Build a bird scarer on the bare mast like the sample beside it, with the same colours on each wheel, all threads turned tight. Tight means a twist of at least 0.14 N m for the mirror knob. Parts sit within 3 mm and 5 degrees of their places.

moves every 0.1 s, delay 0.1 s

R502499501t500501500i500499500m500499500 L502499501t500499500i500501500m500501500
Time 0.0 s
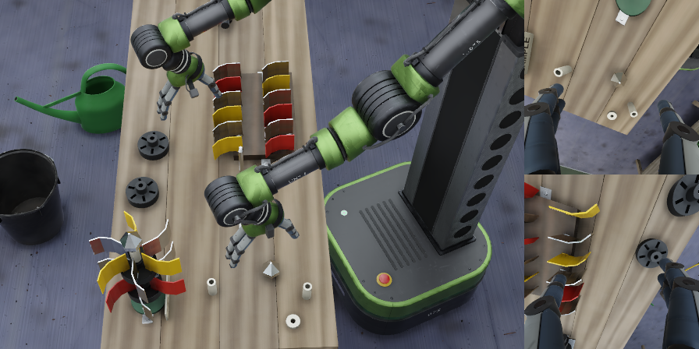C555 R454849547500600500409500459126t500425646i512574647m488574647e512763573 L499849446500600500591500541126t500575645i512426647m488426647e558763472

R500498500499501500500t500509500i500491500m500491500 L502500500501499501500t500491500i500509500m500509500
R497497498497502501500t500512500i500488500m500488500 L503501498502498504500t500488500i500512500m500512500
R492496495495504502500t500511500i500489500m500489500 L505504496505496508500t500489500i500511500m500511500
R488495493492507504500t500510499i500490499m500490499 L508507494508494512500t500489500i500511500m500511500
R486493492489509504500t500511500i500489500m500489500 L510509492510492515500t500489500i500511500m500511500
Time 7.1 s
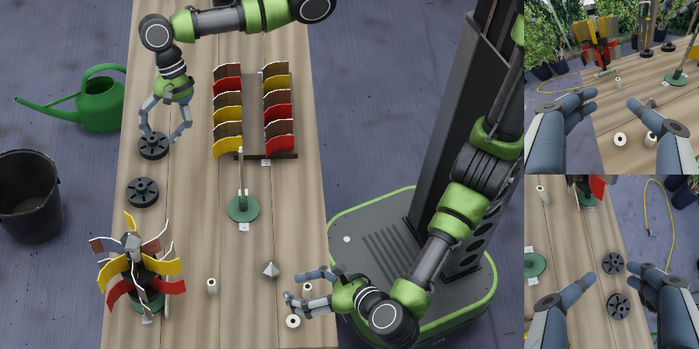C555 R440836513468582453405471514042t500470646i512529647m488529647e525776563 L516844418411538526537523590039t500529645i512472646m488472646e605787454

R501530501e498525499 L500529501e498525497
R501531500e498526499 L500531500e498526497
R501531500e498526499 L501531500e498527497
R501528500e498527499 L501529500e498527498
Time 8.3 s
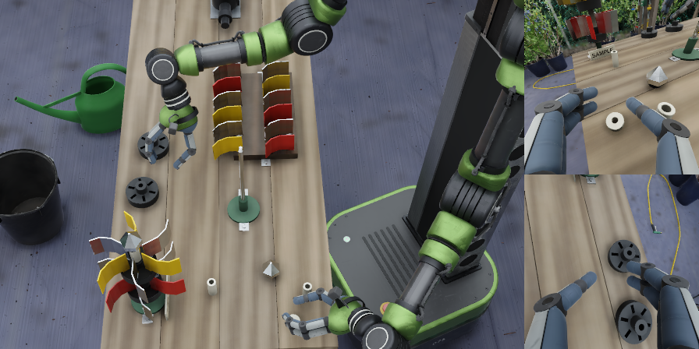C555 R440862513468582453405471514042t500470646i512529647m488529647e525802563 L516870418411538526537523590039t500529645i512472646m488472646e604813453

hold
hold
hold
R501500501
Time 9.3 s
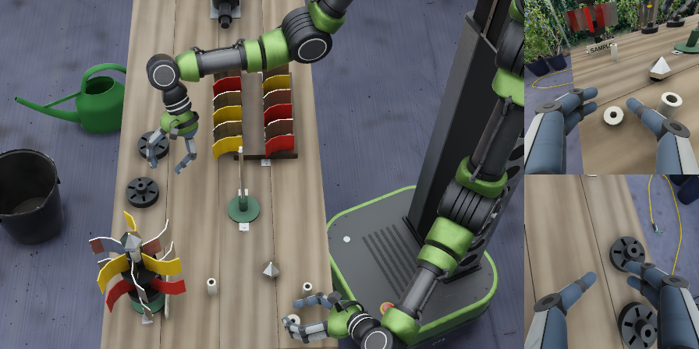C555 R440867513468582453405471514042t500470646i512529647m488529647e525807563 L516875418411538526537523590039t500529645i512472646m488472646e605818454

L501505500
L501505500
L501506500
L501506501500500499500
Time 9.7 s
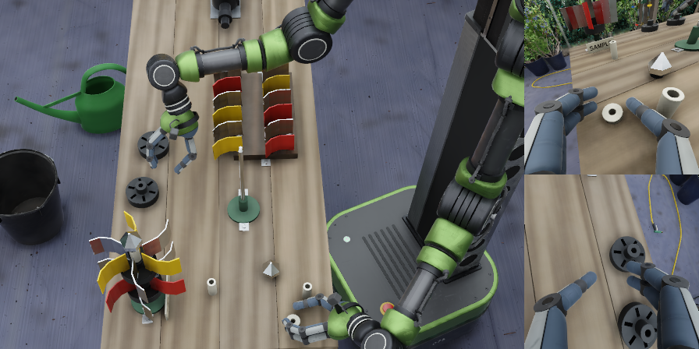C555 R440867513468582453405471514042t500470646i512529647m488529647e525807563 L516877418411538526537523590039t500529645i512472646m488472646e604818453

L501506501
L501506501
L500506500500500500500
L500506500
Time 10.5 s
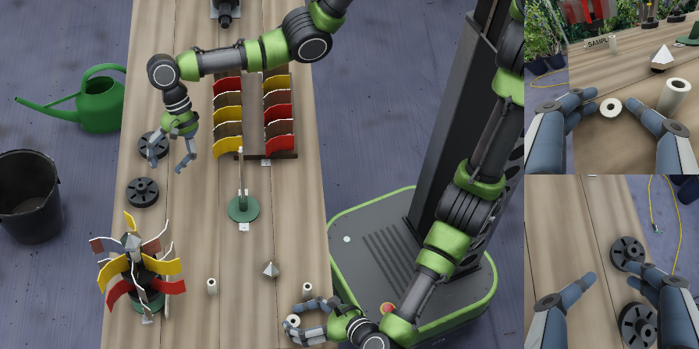C555 R440866513468582453405471514042t500470646i512529647m488529647e525807563 L516881418411538527537523590039t500528645i512472646m488472646e603817451

hold
hold
hold
hold
L501500501t500494500i500505500m500505500
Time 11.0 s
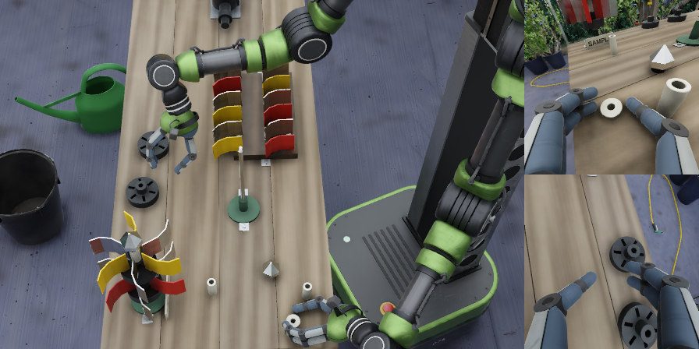C555 R440867513468582453405471514042t500470646i512529647m488529647e525807563 L516881418412539526537523590039t500529646i512472646m488472646e603817452

hold
L501501500t500496499i500503500m500503500
L501501500t500494498i500504499m500504499
L501501500t500495498i500504499m500504499
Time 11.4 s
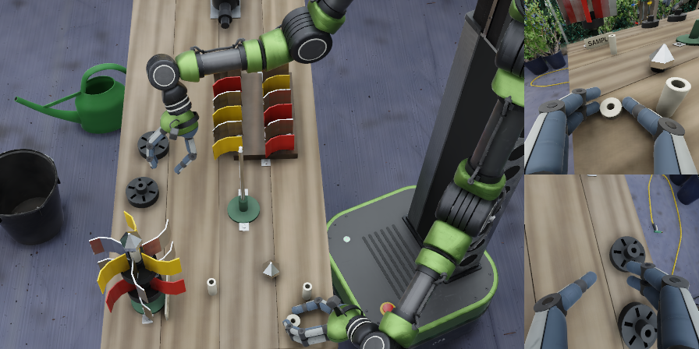C555 R440867513468582453405471514042t500470646i512529647m488529647e525807563 L516881418412539526537523590030t500524645i512476646m488476646e603817452

L501501501
Lt500499500i500501500m500502500
hold
Lt500500501
Lm500503500
Li500501500
Lt500499500m500504499
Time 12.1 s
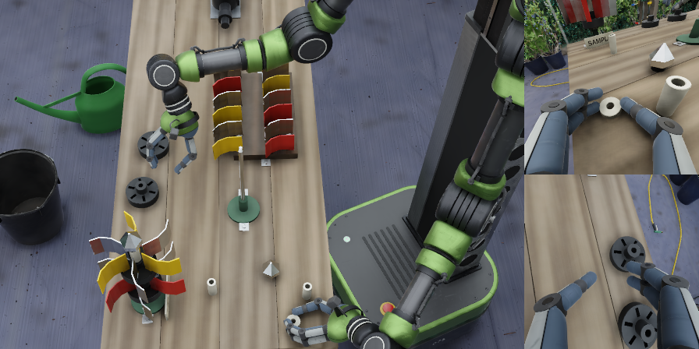C555 R440867513468582453405471514042t500470646i512529647m488529647e525807563 L517881418412539526537523590024t500520645i512480646m488477647e603817451

Lt500497500i500502500m500505499
L500501501t500497499i500502500m500506499
Li500502500
Lt500497499i500502500
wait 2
Li500496501m500505499
Li500496501
hold
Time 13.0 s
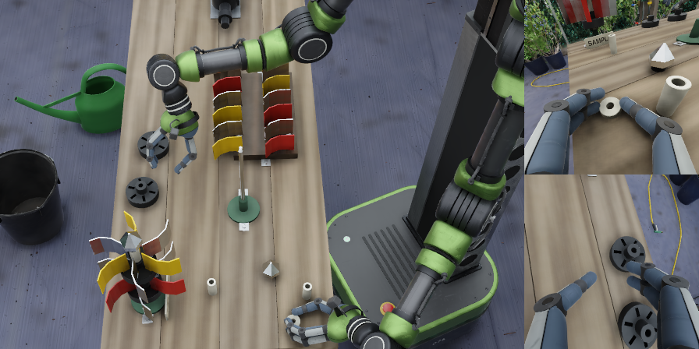C555 R440867513468582453405471514042t500470646i512529647m488529647e525807563 L516881418412539526537523590023t500520645i512481646m488478647e603817451

Li500497500
Li500497500
Li500497500
Li500497500
Li500497500
Li500497500
Li500497500
Li500497500
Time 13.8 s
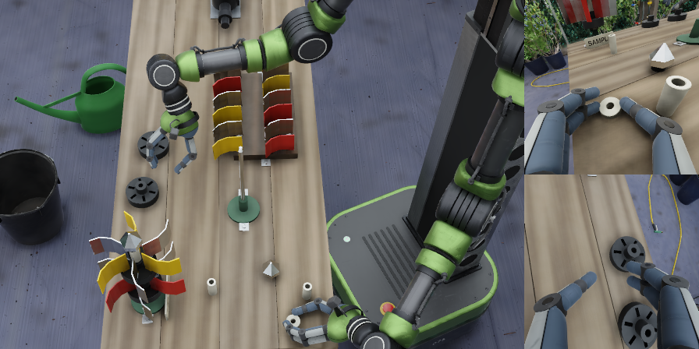C555 R440867513468582453405471514042t500470646i512529647m488529647e525807563 L516881418412539526537523590027t500520645i512474647m488478647e603817451

Li500497500
Li500497500
Li500497500
L500498500
L500495500
L499486500
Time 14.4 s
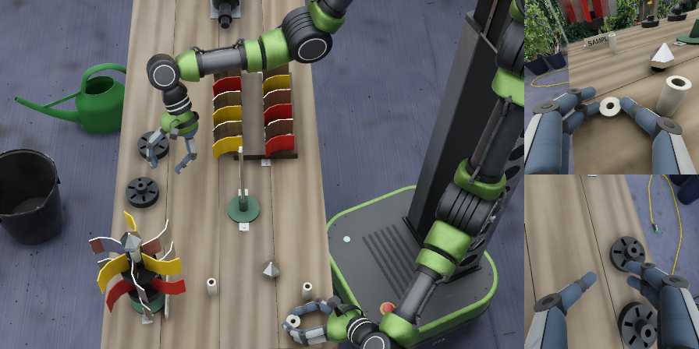C555 R440867513468582453405471514042t500470646i512529647m488529647e525807563 L516881418412539526537523590029t500520645i512470647m488478647e603817451

L497474500
L493461502
L488451506
L485446512
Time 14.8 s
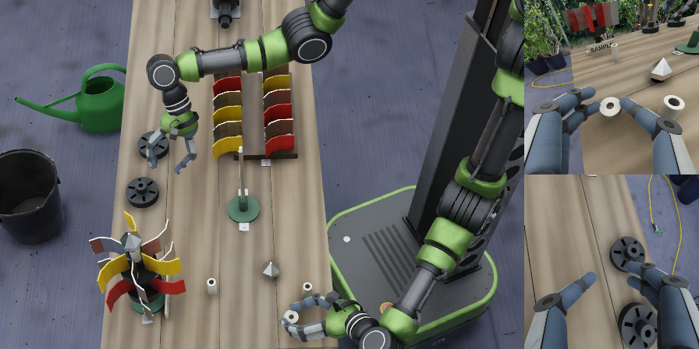C555 R440867513468582453405471514042t500470646i512529647m488529647e525807563 L515873418412539526537523590029t500520645i512469647m488478647e604818454

L483446519
L483448526
L483450533
L483452539
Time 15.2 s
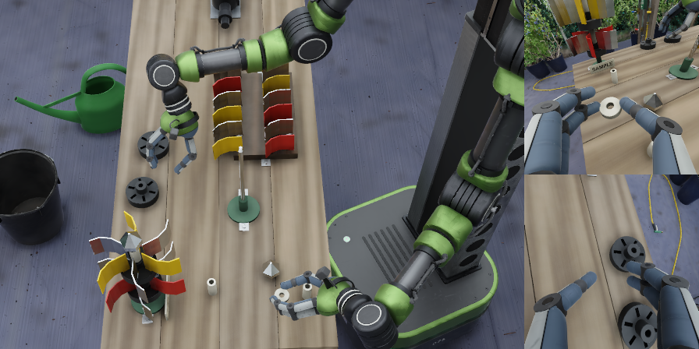C555 R440867513468582453405471514042t500470646i512529647m488529647e525807563 L509856424412539526537523590029t500520645i512469647m488478647e606819459

L483454545
L484456549
L484458552
L485461553
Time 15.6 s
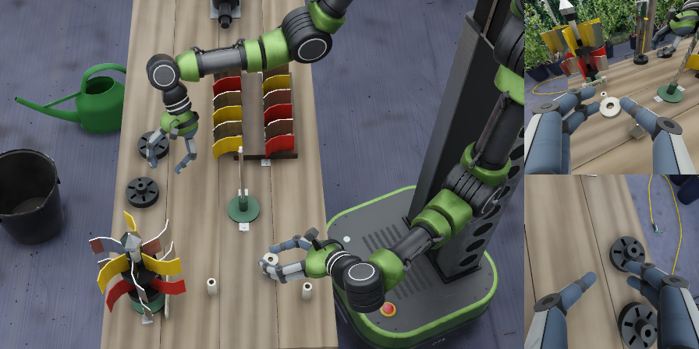C555 R440867513468582453405471514042t500470646i512529647m488529647e525807563 L504843436412539526537523590029t500520645i512469647m488478647e609821465

L485462553
L486464553
L486465553
L487465553
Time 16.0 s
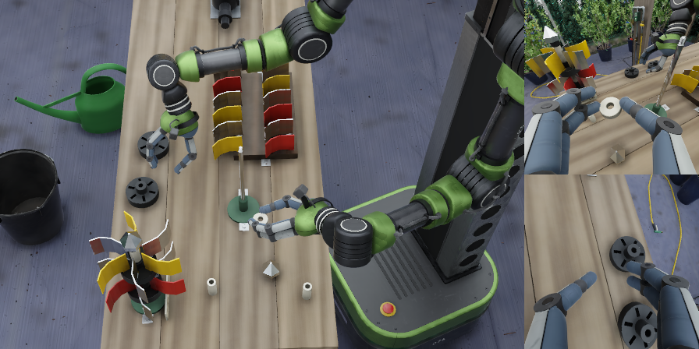C555 R440867513468582453405471514042t500470646i512529647m488529647e525807563 L498829455412539526537523590029t500520645i512469647m488478647e612821470

L487465554
L486464554
L486463554
L486463552
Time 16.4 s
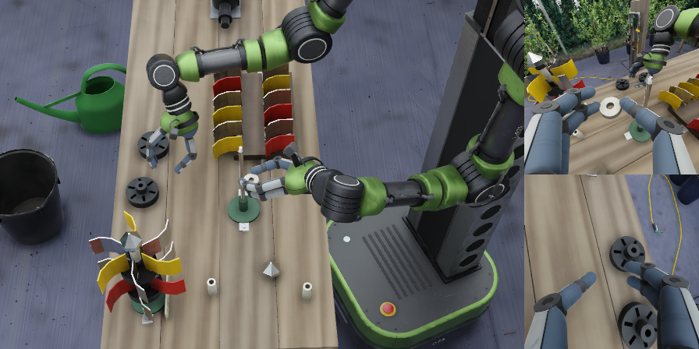C555 R440867513468582453405471514042t500470646i512529647m488529647e525807563 L493818473412539526537523590029t500520645i512469647m488478647e613821472

L487465548
L489470540
L492476530
L496485519
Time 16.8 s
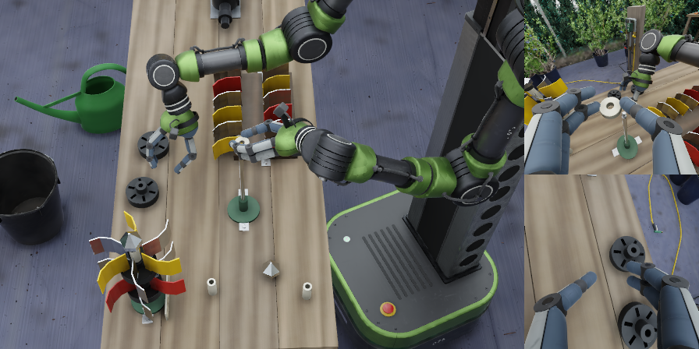C555 R440867513468582453405471514042t500470646i512529647m488529647e525807563 L489807488412539526537523590029t500520645i512469647m488478647e608821472

hold
hold
hold
L501499500500500501500
hold
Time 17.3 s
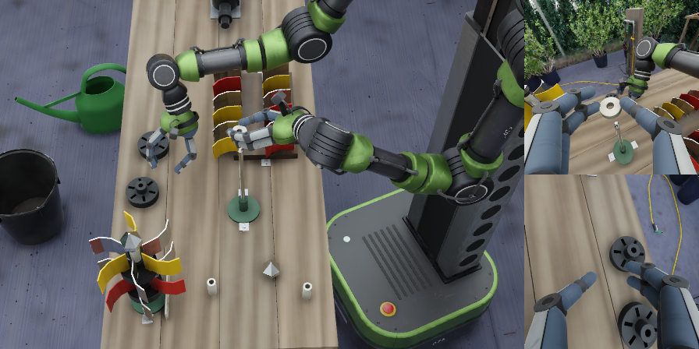C555 R440867513468582453405471514042t500470646i512529647m488529647e525807563 L488804491412539526537523590029t500520645i512469647m488478647e606820472

hold
L501504500
L501509501
L501517501499500499500
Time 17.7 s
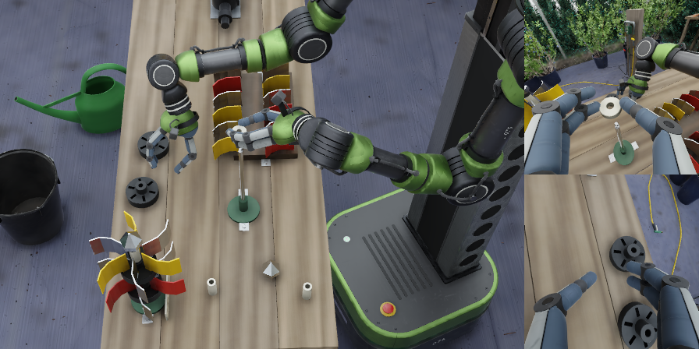C555 R440867513468582453405471514042t500470646i512529647m488529647e525807563 L488805491411538526537523590029t500520645i512469647m488478647e606820472

L501523502498500499500
L501525502498500499500
L501525502498500499500
L502521501
